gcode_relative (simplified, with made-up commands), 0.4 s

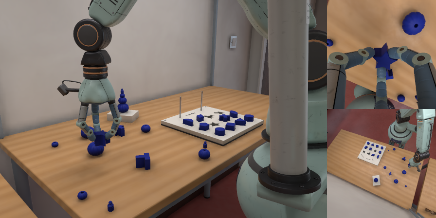R 366 260 98, 0 1 -100, 12 -99 -1, 28, tips 0 -22 146, 18 10 146, -20 11 146. Base. Camera -219 616 365, 67 -69 -29, -72 -70 0

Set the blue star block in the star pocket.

G91 G1 X-12.4 Y-89.2 Z13.0 A-0.2 B0.0 C2.6 S12.5
M100 (thumb) 0.0 1.1 -0.5
M100 (index) -1.1 -0.9 -0.5
M100 (middle) 1.0 -0.5 -0.5
